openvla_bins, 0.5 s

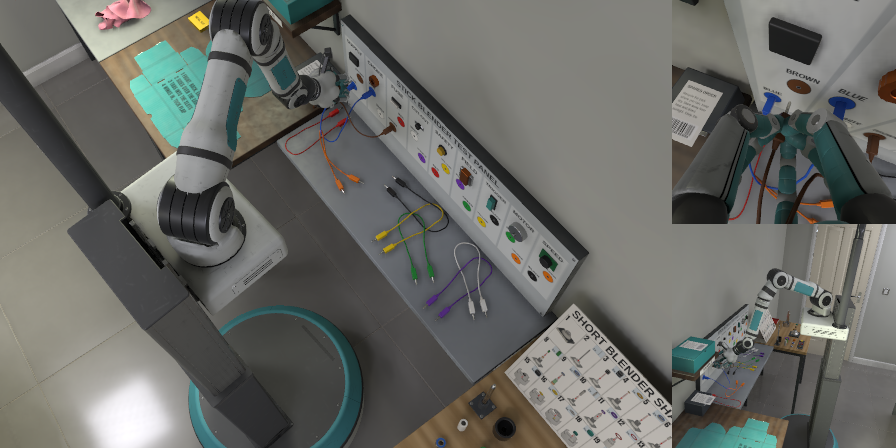R 14 -385 1852, 51 -22 83, 26 96 10, 7, tips 0 -11 143, 7 -3 141, 5 7 142, -4 14 144, -11 -9 145. Base. Camera 1692, -7 -45 -89

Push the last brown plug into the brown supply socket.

132 128 135 128 128 129 0 128 124 131 133 126 133 131 132 132 125 132 133 123 126 133 128 128 128
